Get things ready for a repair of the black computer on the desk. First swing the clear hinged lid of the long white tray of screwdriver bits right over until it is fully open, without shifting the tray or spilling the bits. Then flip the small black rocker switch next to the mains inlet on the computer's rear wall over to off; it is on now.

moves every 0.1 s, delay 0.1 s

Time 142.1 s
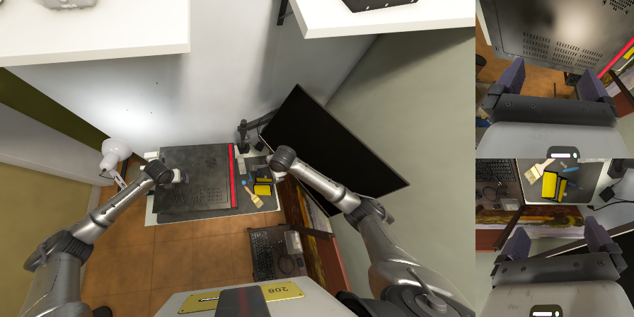C569 R539679302495600502468496595094e607638252 L426690294502600503599497516094e379626228

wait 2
R500500500500499500500
R499501500501497500500
R499501500501496500500
R498501501501494500500e498503498
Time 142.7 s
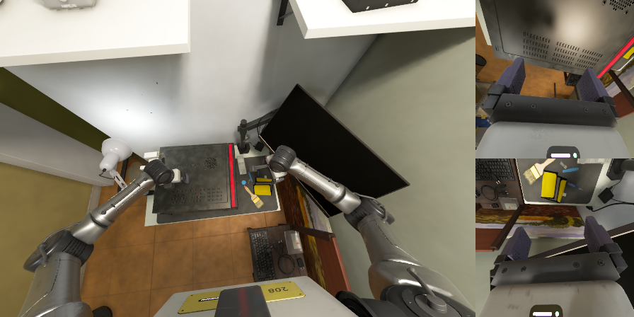C569 R539679302495600503466495594094e607638252 L426690294502600503599497516094e379626228

R498501501501492501500
R497502500502490501500e497503496
R497503501503489500500
R495504501503487500500e496504497
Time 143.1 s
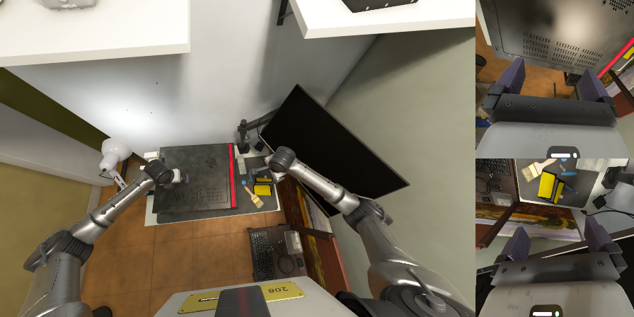C569 R538680303494600505454493588094e606639251 L427690294502600503599497516094e379626228

R496503502503485500500e495506496
R495503501503484500500e495506495
R495503501504483500500e496504495
R495504501504481500500e496505495
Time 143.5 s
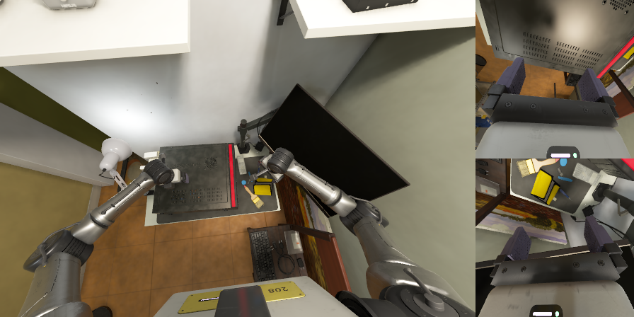C569 R536681303492599508435489575094e604640250 L426690294502600503599497516094e379626228

R495505501505480499500e495506494
R494505501505478499500e495506494
R494504501505477499500e494505494
R494504502506476498500e494506493
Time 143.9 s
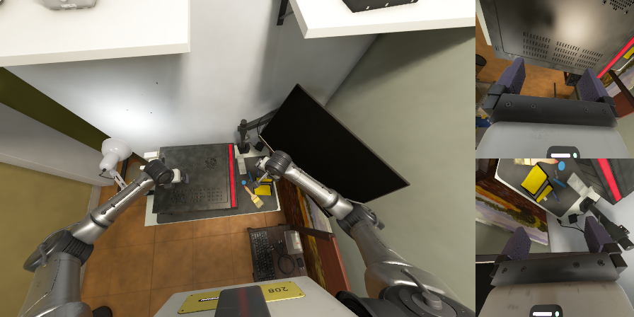C569 R534683304490599512415485551094e602643247 L426690294502600503599497516094e379626228

R494505502507475498500e494506493
R494505501507474497500e494507492
R494505501507473496500e493507491
R493505501507472496500e493506491
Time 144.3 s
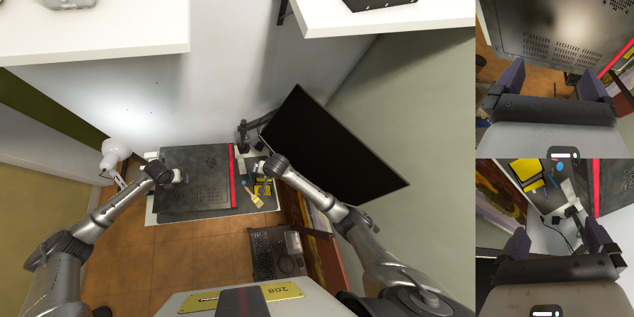C569 R531685304488598518402486514094e600645244 L427690294502600503599497516094e379626228

R493505502508471496500e493506491
R494505501509471495500e493507490
R494505501509471494500e492507490
R494505500508470493500e492506490
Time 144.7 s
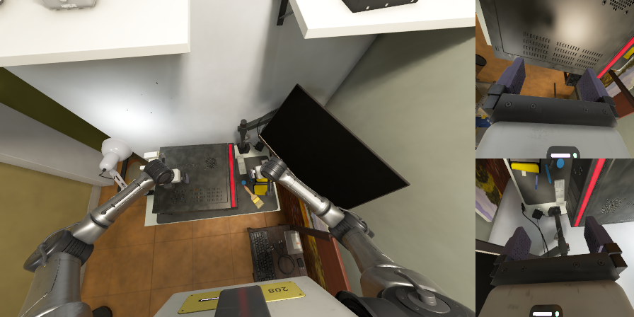C569 R528687305486596524405494470094e596648241 L427690294502600503599497516094e379626228

R495505501509469492500e492506490
R495505501509469492500e492507489
R495505500509470491500e492506489
R495505500510470490500e492506489
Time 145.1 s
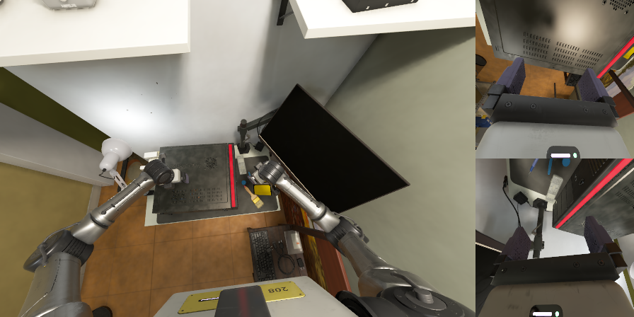C569 R526689305485594530428510431094e593651236 L427690294502600503599497516094e379626228

R495505500510469489500e491506488
R495505500509469489500e491506488
R496504500509470489500e492505488
R496505499509471488500e492505488
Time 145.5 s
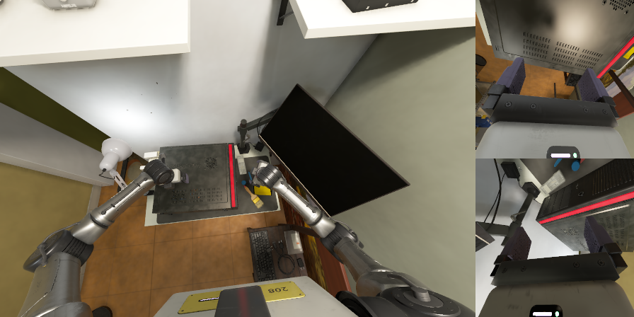C569 R524692305485592536469530410094e589653232 L426690294502600503599497516094e379626228

R497505499509471487500e492504488
R497504499509471487500e492504488
R497504499509472487500e493504488
R497504498509473486500e492504488
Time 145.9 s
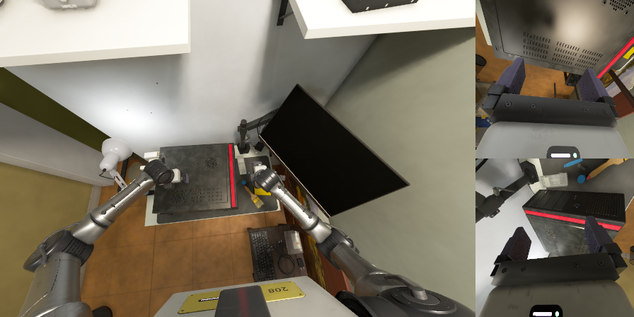C569 R523693305485590542515544411094e586655227 L426690294502600503599497516094e379626228

R498504498508474486500e492504489
R498504498508475486500e493503489
R499504498507475486500e493503489
R498503498507476486500e492502490
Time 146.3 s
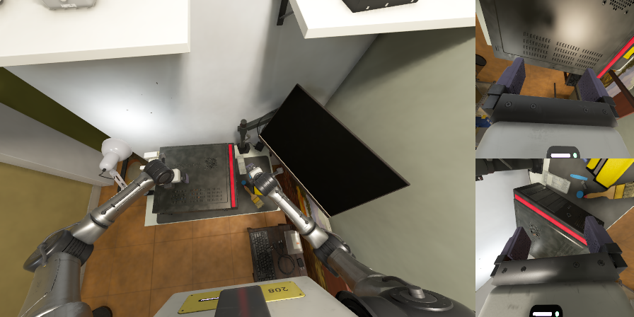C569 R522695304486587547560545434094e582657221 L427690294502600503599497516094e379626228

R499504498507477486500e493502490
R499503498506479487500e493502490
R499503498506480487500e493502491
R499503498505481487500e494502491
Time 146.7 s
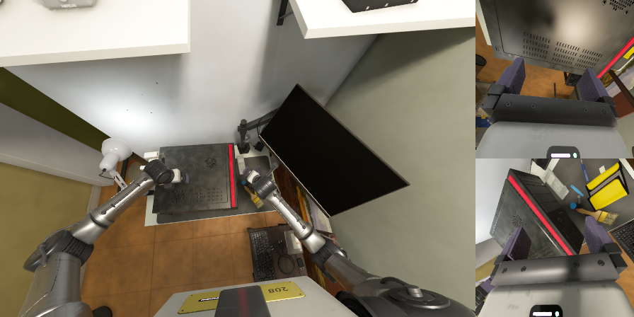C569 R521697303488585551586535462094e579658217 L426690294502600503599497516094e379626228

R500503498505482488500e494501492
R500502498505483489500e495501492
R500502498504484489500e495501493
R500502498503486490500e495501494
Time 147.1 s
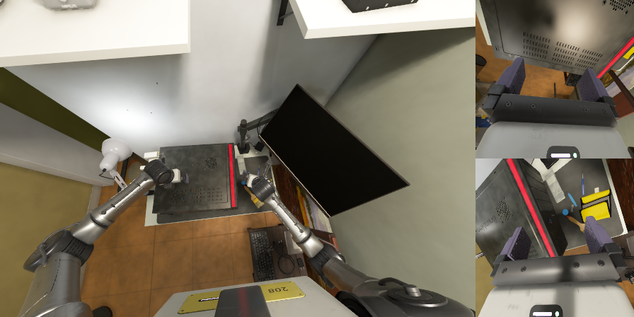C569 R521698302489584554596522485094e577658214 L426690294502600503599497516094e379626228

R499502499503488491500e496501494
R499502498503489492500e496501494
R500502498503490493500e497500495
R500501498502491494500e497500496
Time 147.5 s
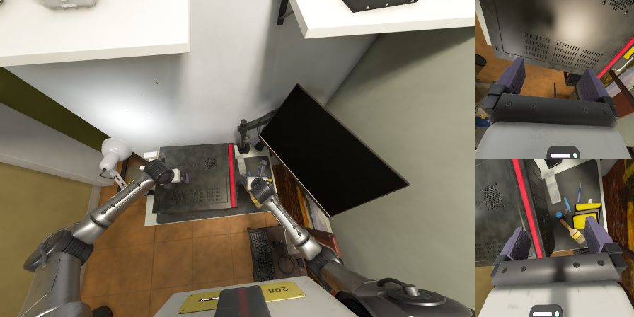C569 R521699302490583555599509504094e575658212 L426690294502600503599497516094e379626228

R500501499502493494500
R500501500502495495500e498500498
R501500500501496497500
R500500499500497498500e498500497
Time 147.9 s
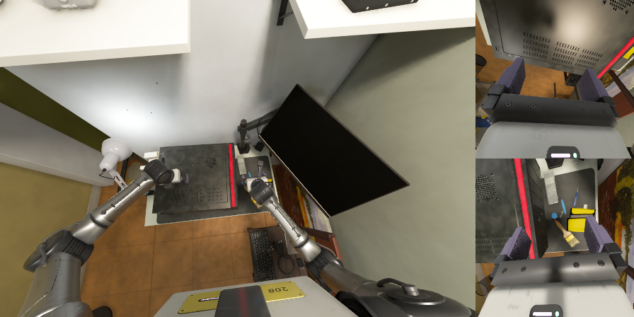C569 R521699301491582557599501515094e575658210 L426690294502600503599497516094e379626228

hold
hold
hold
hold
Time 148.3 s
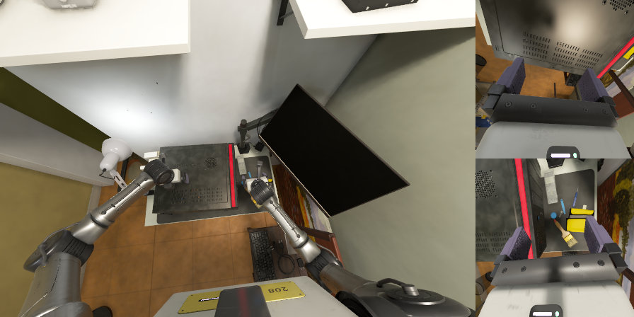C569 R521699301491582557599500516094e574659210 L426690294502600503599497516094e379626228

L501499501
L505497505502500499500
L510493510504501498500e507507501
L515489515506501497500e511512501
L521486520507500496500e516515502
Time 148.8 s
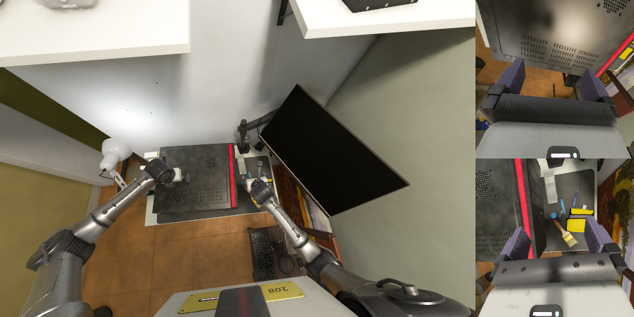C569 R521699301491582557599500516094e574659210 L428688296504600506599495515094e380627228

L523481525509500495500e520517502
L524476528511499494500e523520501
L522473528512497493500e526522500
L519470528513496493500e530524498
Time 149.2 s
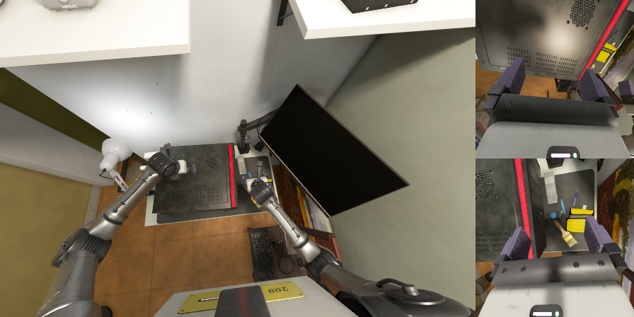C569 R521699301491582557599500516094e574659210 L438680306511598519598486514094e388634229

L513468527513494493500e534524497
L506469524512491493500e538524495
L497472520511488493500e540524493
L488476515510486494500e542523490
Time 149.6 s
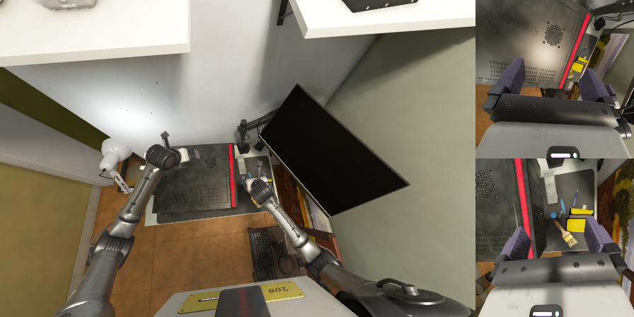C569 R521699301491582557599500516094e574659210 L444667318519591538594473519094e403644228

L480482508508484495500e543520488
L473488501506483495500e544518486
L468497493503482495500e543516485
L466504485501481496500e543513485
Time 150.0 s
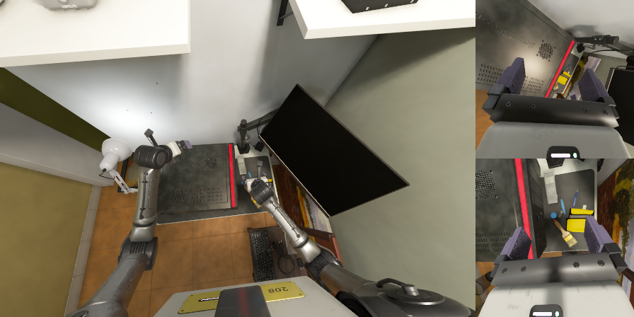C569 R521699301491582557599500516094e574659210 L436659322516584552585461536094e421653223

L466511478499481496500e541510484
L467516473497482497500e538508485
L470519470495484497500e535505486
L475520468494485497500e531503488
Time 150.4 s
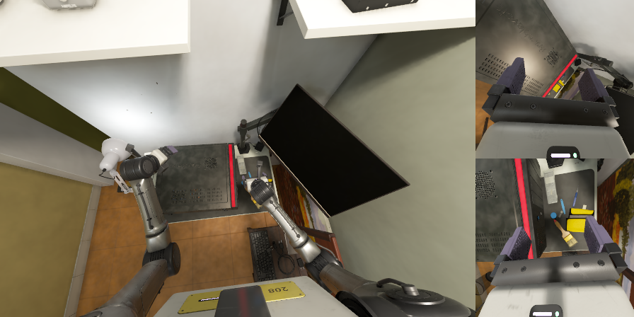C569 R521699301491582556599500516094e574659210 L421662313507584555569457558094e438658216

L480519469494487498500e527501489
L485518472494490499500e522501491
L489514478495492499500e517500493
L493509484497495499500e511500495
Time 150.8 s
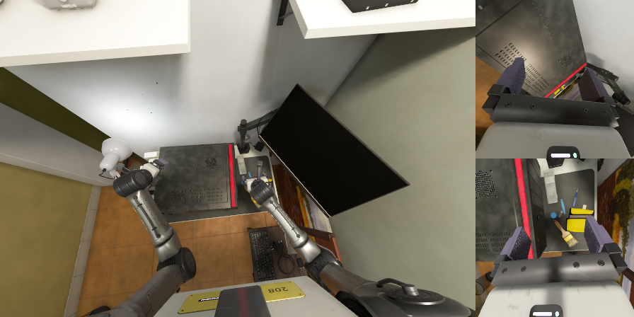C569 R521699301491582557599500516094e574659210 L411672299499588547554461575094e452658211

L496504491498497500500e506500497
hold
L500500501500500500500
hold
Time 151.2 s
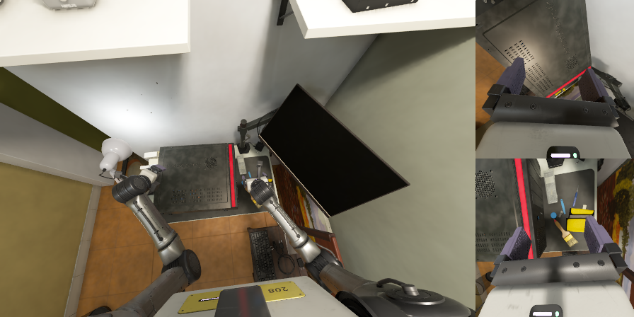C569 R521699301491582557599500516094e574659210 L410673295498589545551462578094e453658210

hold
B502500500
B512500500
B527500500
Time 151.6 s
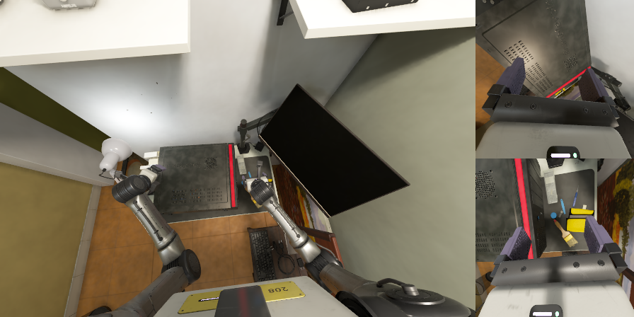C569 R521699301491582556599500516094e574658211 L410673295498589545551462577094e453658211

L500499503 B542500500
B551500500
B553500500
B549500500
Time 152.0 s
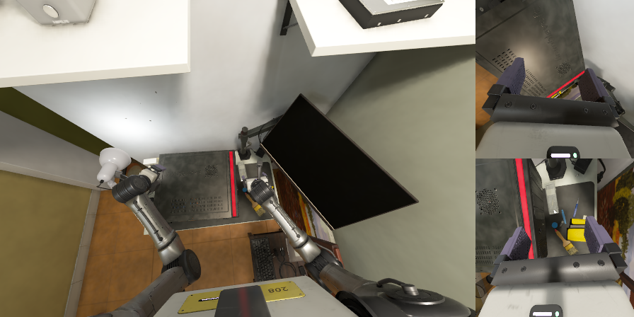C569 R521699301491582557599500516094e574659212 L410673295498589545551462577094e453658213

R500501499 B538500500
B522500500
hold
hold
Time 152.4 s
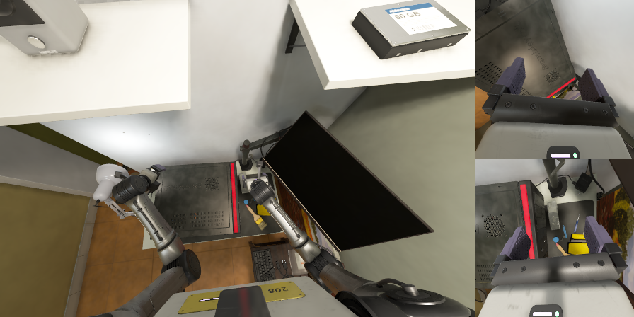C568 R521699302491582557599500516094e574659210 L410673296498589545551462577094e453659210

hold
hold
hold
hold
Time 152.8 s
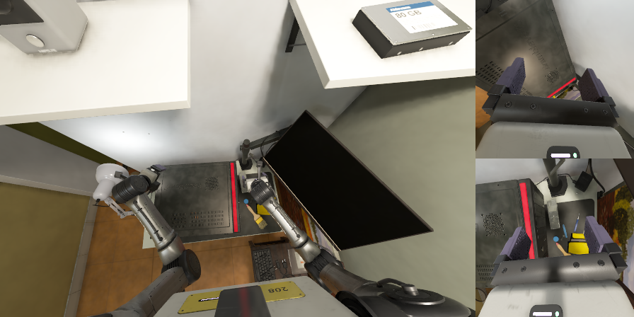C569 R521699301491582557599500516094e574659210 L410673295498589545551462577094e453658210

hold
R500503500 L500503500
R500508500e500508500 L500508500e500508500
R500514500e500515500 L500514500e500515501
R500519500e500520500 L500519500e500520500
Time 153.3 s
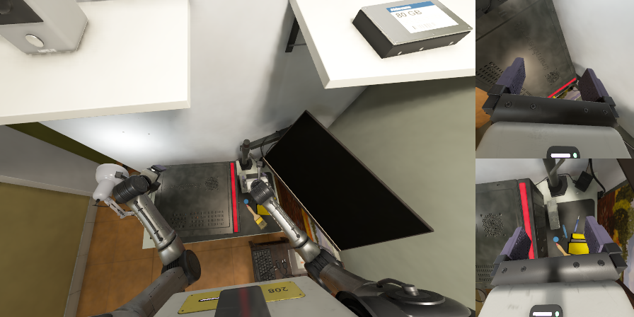C569 R521700301491582557599500516094e574659210 L410674295498589545551462577094e453659210

R500523500e500520500 L500523500e500520499
R500525500e500521500 L500525500e500521498
R500523500e500521500 L500523500e500521499
R500521500e500521500 L500521500e500521499
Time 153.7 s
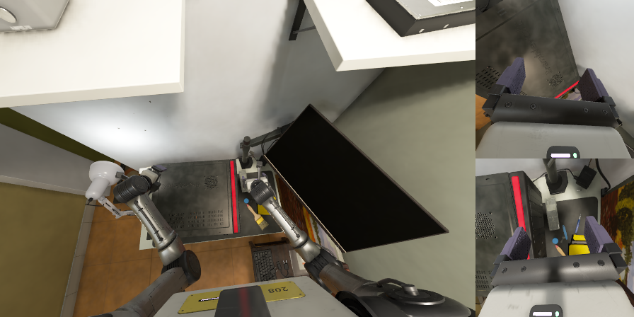C569 R521701301491582556599500516094e574660210 L410675295498589545551462577094e453660209

R500521500e500521500 L500521500e500521500
R500521500e500521500 L500521500e500521500
R500520500e500521500 L500520500e500521500
R500519500e500521500 L500520500e500521500
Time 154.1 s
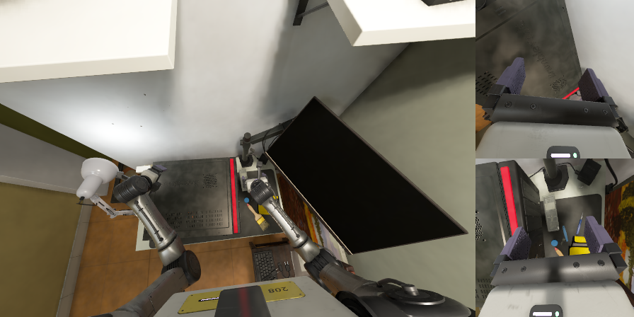C569 R521701301491582557599500516094e574660210 L410675295498589545551462577094e453660209

R500520500e500521500 L500520500e500521500
R500521500e500521500 L500521500e500521500
R500521500e500521500 L500520500e500521500
R500521500e500521500 L500521500e500521500
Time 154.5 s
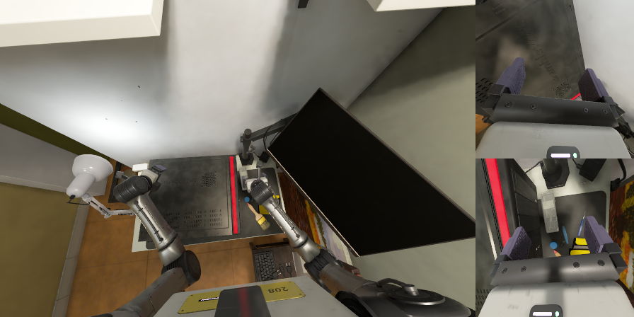C569 R521701301491582557599500516094e574659210 L410675295498589545551462577094e453659209

R500521500e500521500 L500521500e500521500
R500520500e500521500 L500521500e500521500
R500520500e500521500 L500520500e500521500
R500519500e500521500 L500518500e500521501
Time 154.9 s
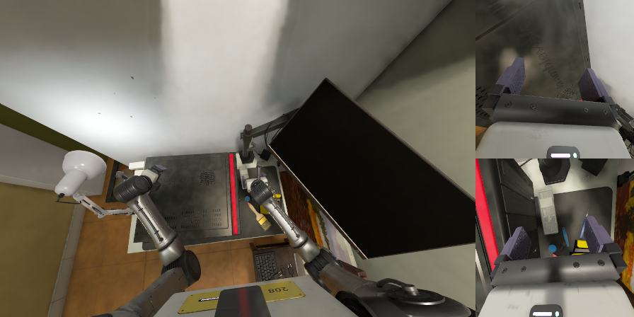C569 R521701301491582557599500516094e574659210 L410675295498589545551462577094e453659209

R500515500e500521500 L500514500e500521503
R500509500e500514500 L500509500e500514502
hold
hold
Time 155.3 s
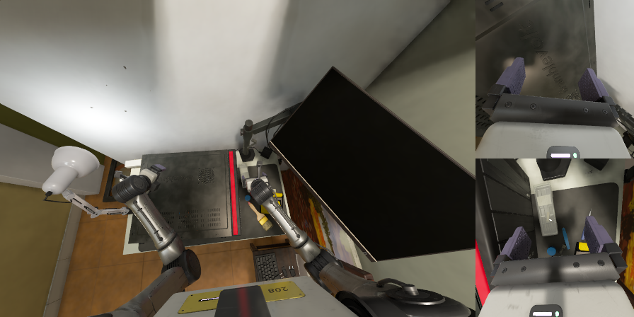C569 R521699301491582557599500516094e574658210 L410673295498589545551462577094e453658210

hold
hold
hold
R499505501500500500474
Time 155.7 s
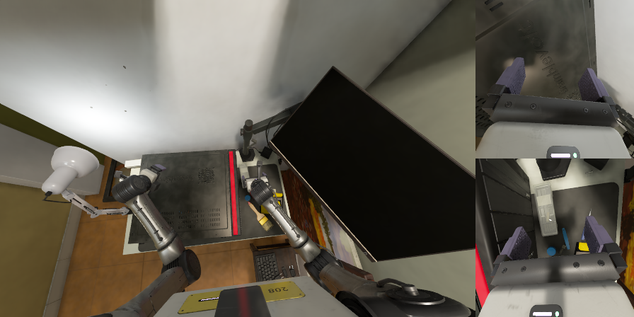C569 R521699301491582557599500516094e574659210 L410673295498589545551462577094e453658210

R497511503
R494519506
R492526509
R491528509
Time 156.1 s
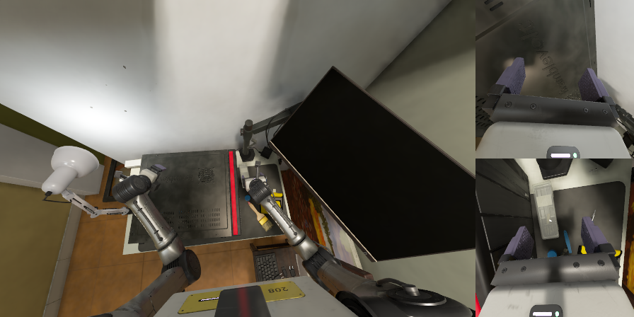C569 R519707304491582557599500516075e571659213 L410673295498589545551462577094e453658210

R491527509
R493523507e487501508
R495518505
R497512503
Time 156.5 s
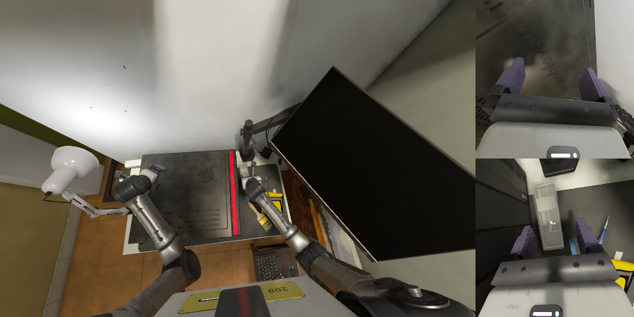C569 R516716307491582557599500516068e567659216 L410673295498589545551462577094e453658210

R498507502 L500500500
hold
hold
R500500500
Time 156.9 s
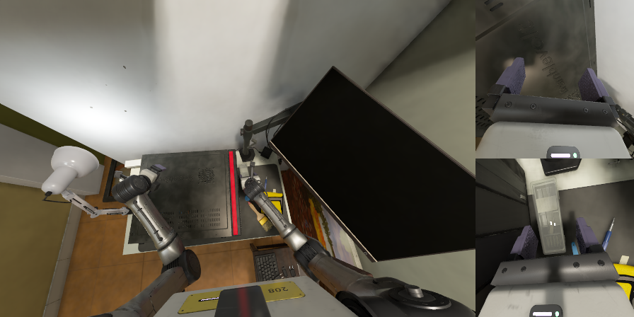C569 R515719308491582557599500516068e565659218 L410673295498589545551462577094e453658210

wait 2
R497503500
R494507500
R494510500
R497512500
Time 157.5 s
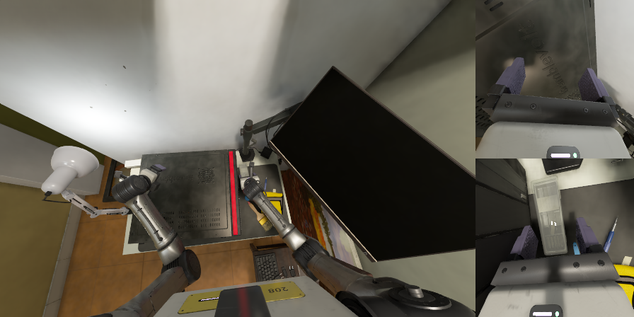C569 R514720308491582556599500516068e564659218 L410673295498589545551462577094e453658210

R499515500
R500517499
R500515499
R501511500
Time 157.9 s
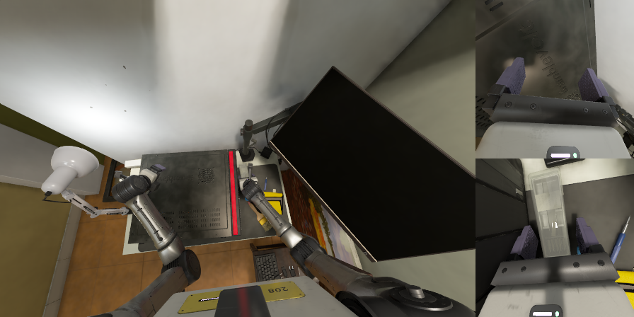C569 R513727308491582557599500516068e562659220 L410673295498589545551462577094e453658210

hold
R502502501
R503501500
R503500500
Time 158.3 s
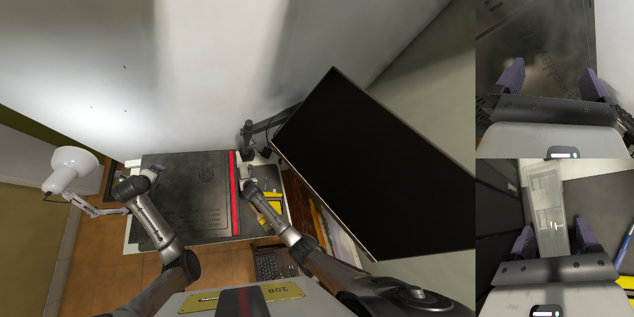C569 R513729308491582557599500516068e561659221 L410673295498589545551462577094e453658210

R502496500
R502493501
R502491501
R503490501e503500495
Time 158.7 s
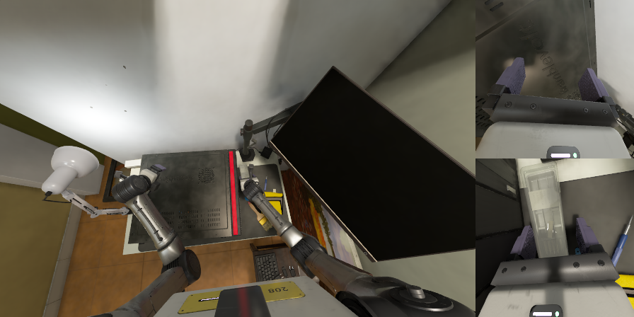C569 R514728308491582556599500516068e563659220 L410673295498589545551462577094e453658210

R504489500
R504488500
R506488501
R508489502
